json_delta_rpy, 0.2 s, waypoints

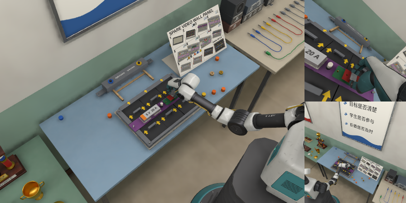R 638 -256 73, -1 2 -100, 96 -29 -2, 20, tips 15 29 124, 24 63 125, 7 64 125, -10 42 56, -22 42 51. Base. Camera 202 589 1367, 32 -47 -82, -83 -56 -1

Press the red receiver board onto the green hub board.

{"arm": {"position": {"x": -1.7, "y": 0.4, "z": -10.4}, "rotation": {"roll": 0.1, "pitch": 0.3, "yaw": 0.0}, "grip": 0.05, "thumb": {"thumb_x": 0.8, "thumb_y": 10.4, "thumb_z": -2.9}, "index": {"index_x": -0.9, "index_y": -5.6, "index_z": -1.5}, "middle": {"middle_x": -0.3, "middle_y": -2.7, "middle_z": -1.3}, "ring": {"ring_x": 0.3, "ring_y": -0.2, "ring_z": 0.3}, "little": {"little_x": 0.5, "little_y": -0.5, "little_z": 0.3}}}
